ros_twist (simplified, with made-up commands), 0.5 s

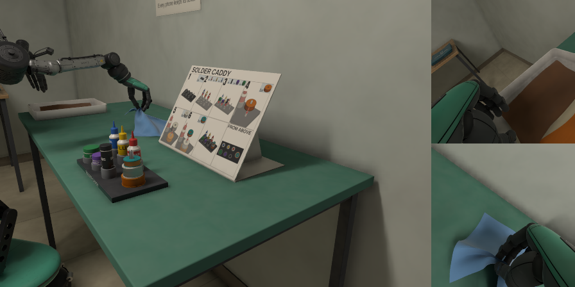R 343 -586 88, 5 1 -100, 73 -68 3, 0, tips 16 43 122, 21 57 125, 4 58 125, -13 53 122, -27 55 109. L 446 -38 135, 16 -8 -98, -80 -60 -8, 30, tips 15 -24 124, 21 -69 125, 4 -69 125, -13 -69 122, -27 -72 109. Base. Camera -794 -1180 334, 93 22 -30, 24 -97 0

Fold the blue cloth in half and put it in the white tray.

right_twist: {linear: {x: 0.015, y: 0.020, z: 0.048}, angular: {x: -0.03, y: -0.05, z: 0.04}}
right_gripper: {position: 0.000}
right_thumb: {thumb_x: 0.000, thumb_y: 0.000, thumb_z: 0.000}
right_index: {index_x: 0.000, index_y: 0.000, index_z: 0.000}
right_middle: {middle_x: 0.000, middle_y: 0.000, middle_z: 0.000}
right_ring: {ring_x: 0.000, ring_y: 0.000, ring_z: 0.000}
right_little: {little_x: 0.000, little_y: 0.000, little_z: 0.000}
left_twist: {linear: {x: 0.000, y: 0.001, z: 0.019}, angular: {x: -0.11, y: -0.06, z: -0.11}}
left_gripper: {position: 0.040}
left_thumb: {thumb_x: 0.000, thumb_y: 0.010, thumb_z: 0.000}
left_index: {index_x: 0.000, index_y: -0.008, index_z: 0.000}
left_middle: {middle_x: 0.000, middle_y: -0.009, middle_z: 0.000}
left_ring: {ring_x: 0.000, ring_y: -0.010, ring_z: 0.000}
left_little: {little_x: 0.000, little_y: -0.011, little_z: 0.000}
cmd_vel: {linear: {x: 0.000, y: 0.000}, angular: {z: 0.000}}
